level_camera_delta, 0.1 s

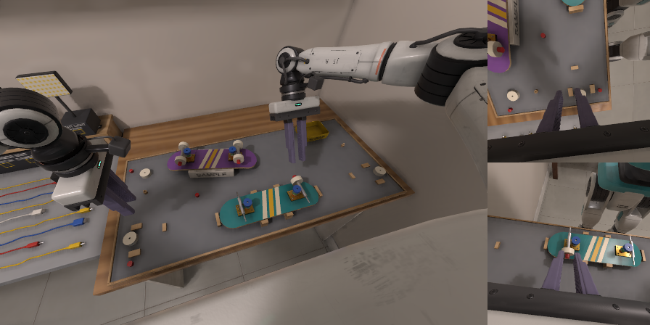R 160 404 337, 15 82 -55, -96 0 -27, 21. L -284 403 186, 0 100 0, 28 0 -96, 26. Base. Camera 1348, 0 79 62, 100 0 0

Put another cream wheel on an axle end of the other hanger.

R500500500500500500500 L500500500 B500500500
